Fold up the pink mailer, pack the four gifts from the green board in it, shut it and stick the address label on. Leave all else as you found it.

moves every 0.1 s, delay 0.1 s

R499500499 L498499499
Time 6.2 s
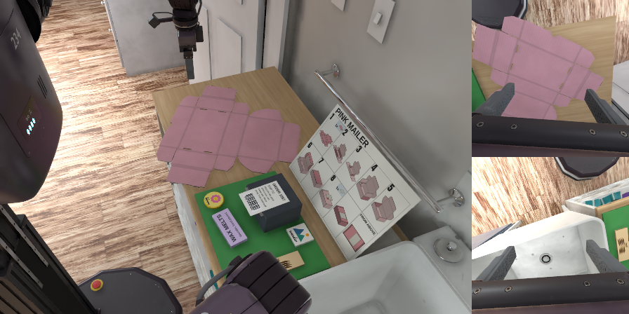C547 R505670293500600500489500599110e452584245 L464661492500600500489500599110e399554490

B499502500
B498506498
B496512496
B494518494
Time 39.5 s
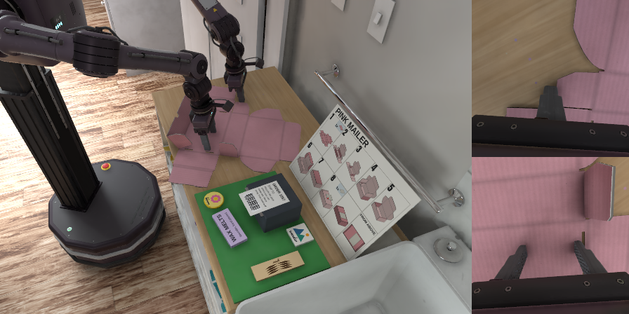C547 R478719471513599498482500402073e422610430 L504719523517599497482500402000e447610568

L498487494
L498485492
L498484489
L497484487
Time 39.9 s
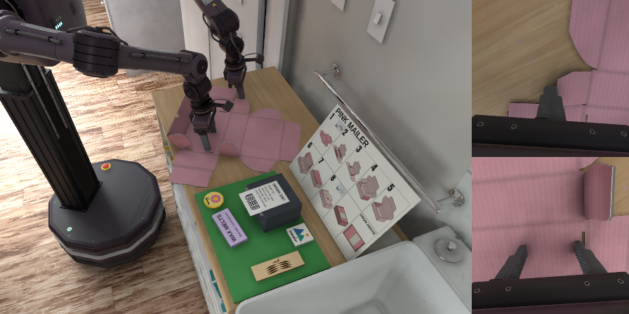C547 R478719471513599497482500402073e422610430 L504714522517599498482501402000e446607569

L497486484
L496488484
L498492492495501501500
L500499504490501502500
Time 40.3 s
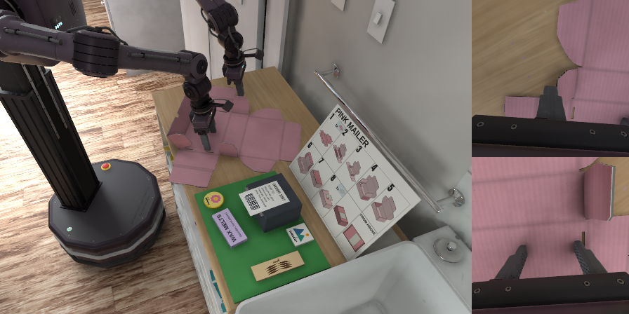C547 R478719471513599497482500402073e422610430 L503707518517599497482501402000e447604567

L503511517486500502500
L504520520485500502500
L502526512487500502500
L500525501489500502500
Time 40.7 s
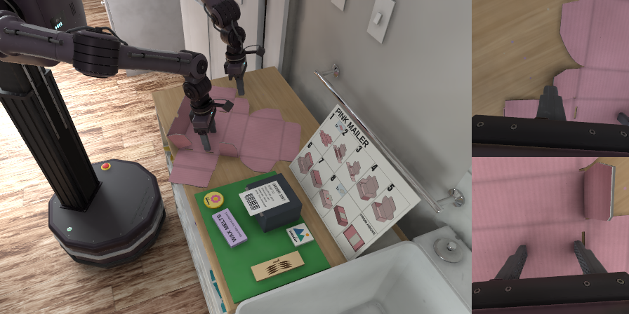C547 R478719471513599497482500402073e422610430 L504711522514597480482482403000e445608580

L498513494490500502500
L498499491492500502500
L498490490495500501500
L497487489
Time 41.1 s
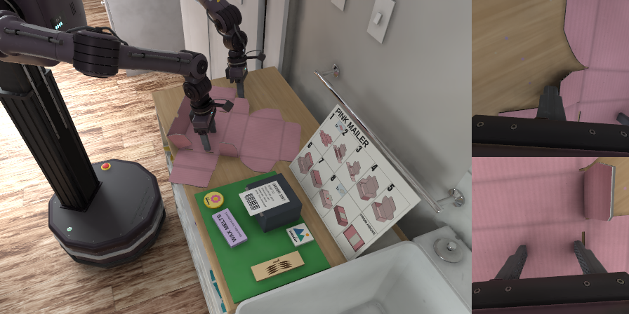C547 R478719471513599498482500402073e422610430 L504717521511593465482468407000e443614583

L496485481
L495485473e506493486
L495489469e505494482
L495497470
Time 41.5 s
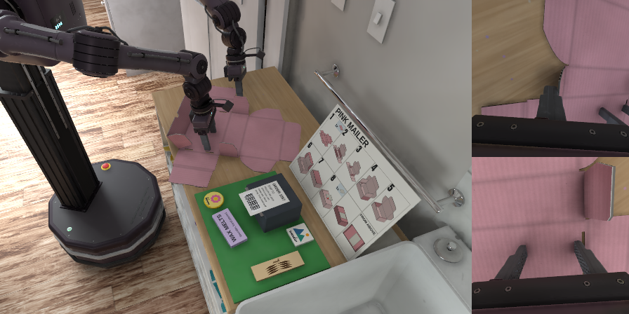C547 R478719471513599497482500402073e422610430 L502711514511593464482466408000e444611582

L495505472
L495511476
L496515482
L497517487
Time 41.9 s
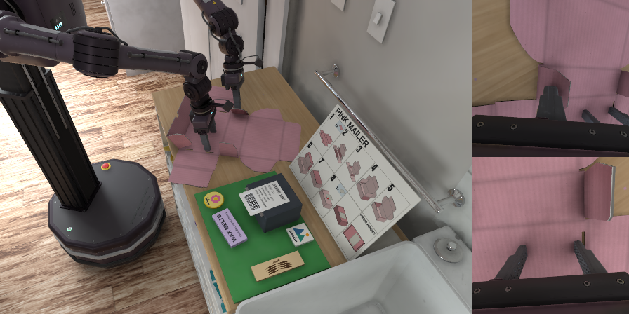C547 R478719471513599498482500402073e422611430 L500712502511593464483466408000e446612574

L498513493
L499509497
hold
L499501500
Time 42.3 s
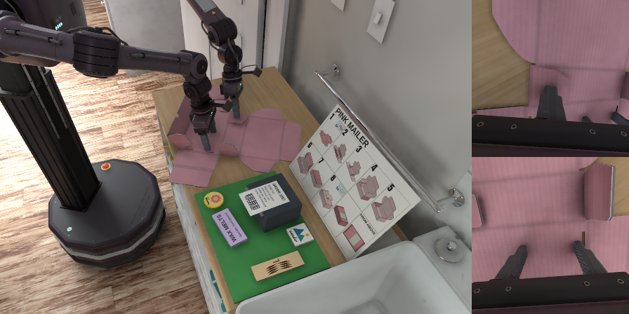C547 R478719471513599498482500402073e422610430 L500718498511593464483466408000e446616570

L500493504
L501484510
L504480519
L505483527
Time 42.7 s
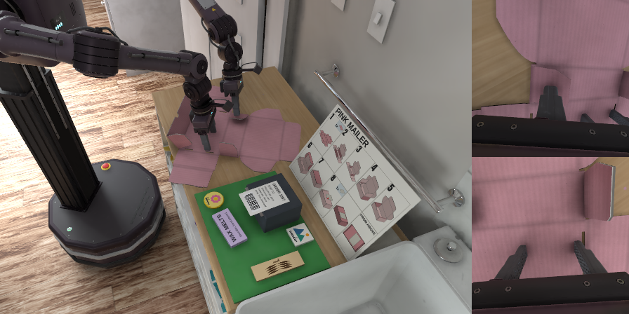C547 R478719471513599498482500402073e422610430 L500714500511593464482466408000e446614573

L506494532
L506503531
L503505519
L501502506
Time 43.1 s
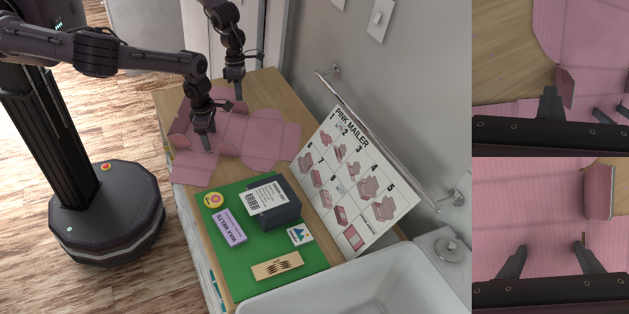C547 R478719471513599497482500402073e422611430 L502711513511593464482466408000e444611582

hold
hold
hold
R499508503 L501491510502500499500
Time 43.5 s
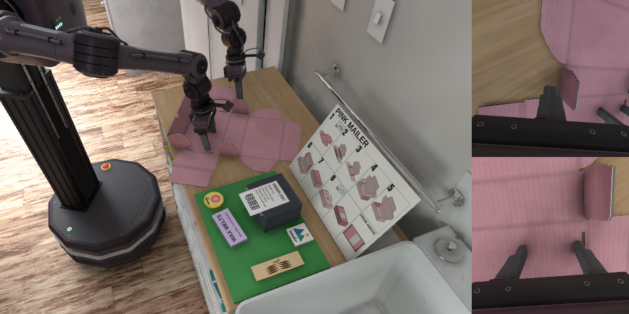C547 R478719471513599498482500402073e422610430 L503711514511593464482466408000e444611582

R500506506 L503482520505499499500
R501506512 L504478520507499499500e500481503
R501506517 L502480512508500499500e502480495
R501506518 L501483502509500499500
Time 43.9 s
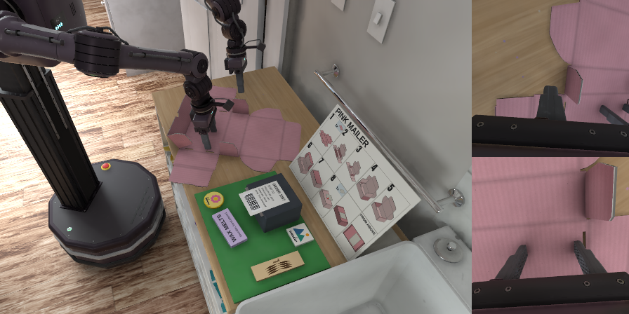C547 R478719473513599498482500402073e422611431 L504705520512595470483472406000e443606585

R500506517 L501487494510500498500
R499506512500500500500 L501494494507500499500
hold
L499500501
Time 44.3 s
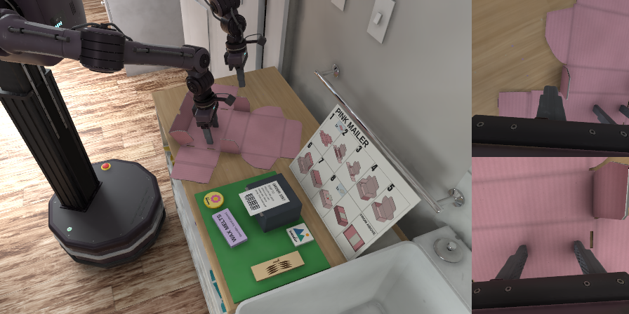C547 R479719478514599497482500402072e423611436 L504699519514597482482484403000e444600579

hold
hold
hold
R495494502500500500500 L502502491501501500534
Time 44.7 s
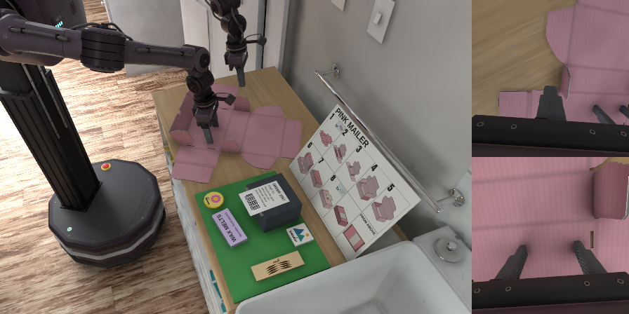C547 R479719478514599497482500402073e423611436 L504699520514597482482484403000e444600579

R491485502500500499500 L505503482504501499500
R481486499499501495500 L505502479509501498500
R469494498499501492500 L503501480513500497500
R470504498499500492500 L500509484510500498500
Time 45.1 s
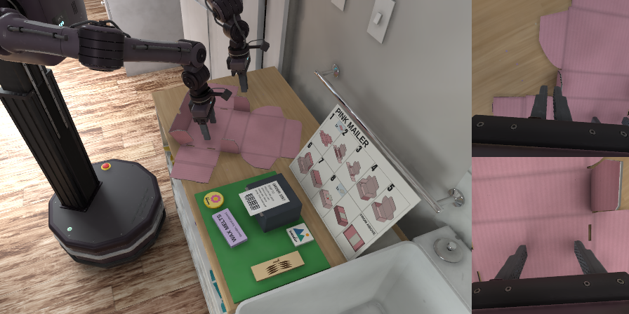C547 R476715479517599496481500402073e423608432 L507701514515598488481491402016e446601570

R479511499499500494500e499503495 L499520490
R489516501 L500527496
R497516502 L500526499
R499513501 L499515500
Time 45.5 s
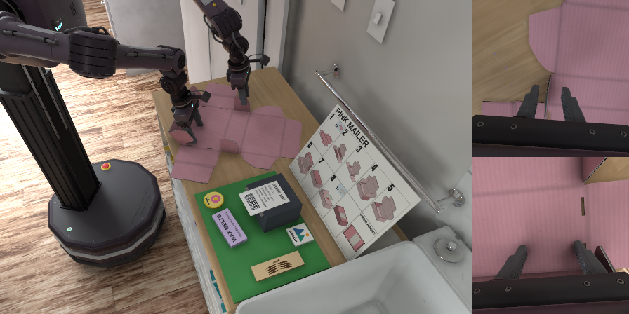C547 R466719478526597495481500402073e421609427 L507708509516599497481500402034e447606558

hold
L501501500
hold
hold
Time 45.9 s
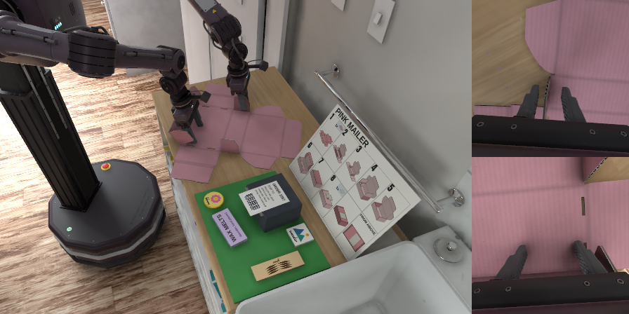C547 R466719478526596495481500402073e421609428 L507712508517599497481500402034e447609556

hold
hold
L501500502
hold
hold
hold
L500500500500500500497
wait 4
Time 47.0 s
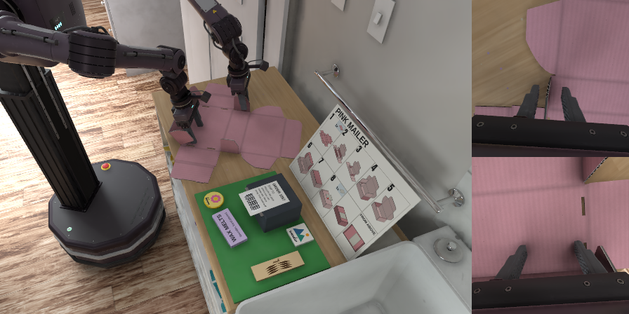C547 R466719478526597495481500402073e421609428 L507712509517599497481500402034e447609556

hold
L500501501500500500497
hold
L500500501500500500497
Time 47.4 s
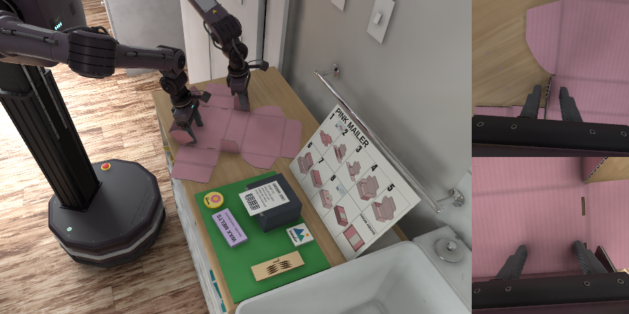C547 R466719478526597495481500402073e421609428 L507712509517599497481500402028e447609556

hold
L500500500500500500497
hold
L500501500500500500497
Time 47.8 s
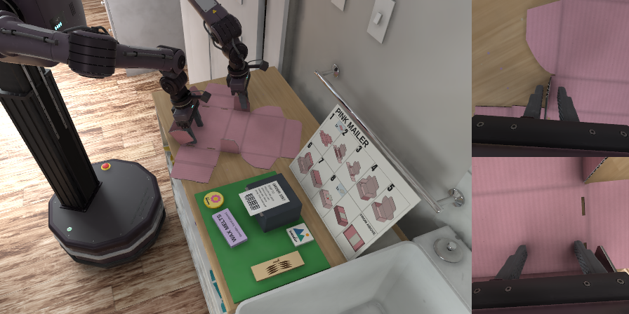C547 R466719478526597495481500402073e421609428 L507712509517599497481500402022e447609556

hold
L500500501500500500497
hold
L500500501500500500497
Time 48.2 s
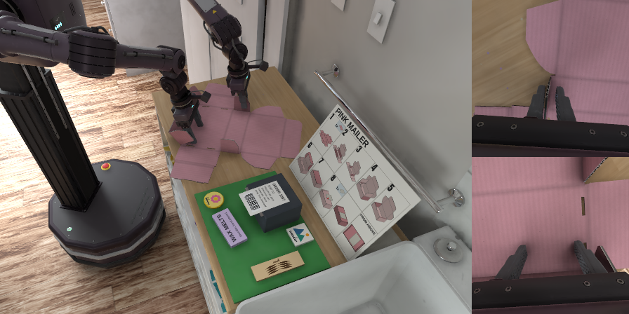C547 R466719478526597495481500402073e421609428 L507712509517598497481500402016e447609556

hold
L500500500500500500497
hold
L500500500500500500497
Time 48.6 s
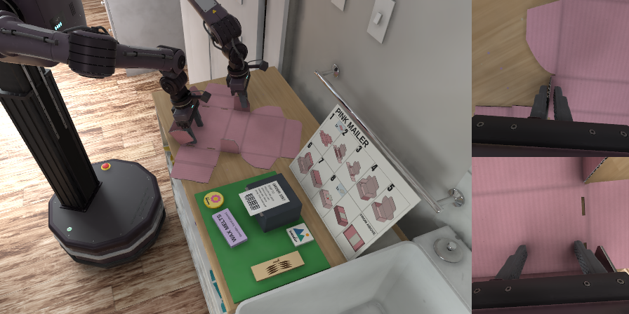C547 R466719478526597495481500402073e421609428 L507712509517598497481500402010e447609556

hold
L500501501500500500497
hold
L498499501
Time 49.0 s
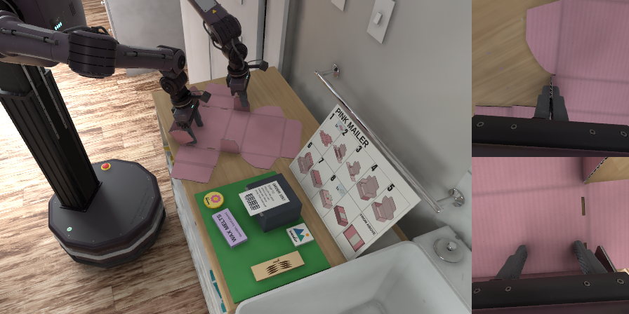C547 R466719478526597495481500402073e421609428 L507712509517598497481501402002e447609556

L493495502
L487492503
R500513500 L481489502499501500507
L476490502499501498500
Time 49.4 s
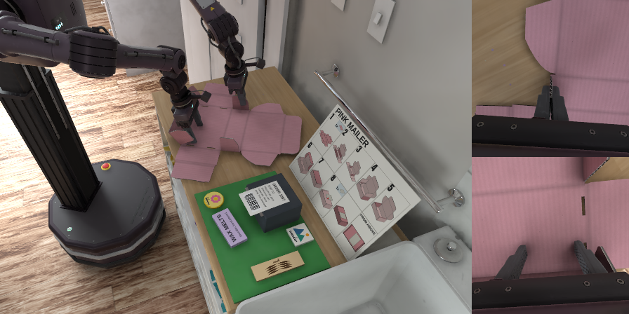C547 R466719479525597496483500401073e421609427 L505711510521598497482501402003e447607560

L474493502498502493500e498487524
L474497501497503490507e497490525
L475502501497502489500
L478506501497501489500
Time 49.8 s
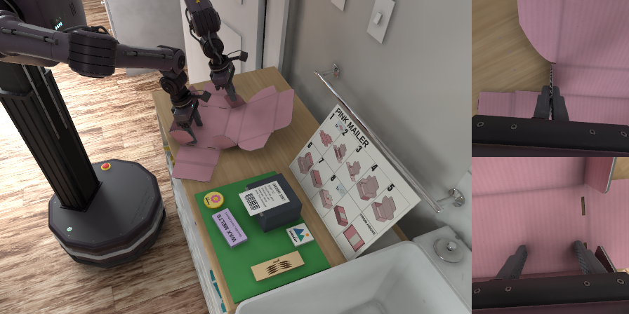C547 R466719479525597496483500401073e421609427 L496708512535594494482501402003e446602571

L479509500497501489500
L481512500498502491500e498515514
L483513500498502493500e498518514
L486514500498501494500e498515508
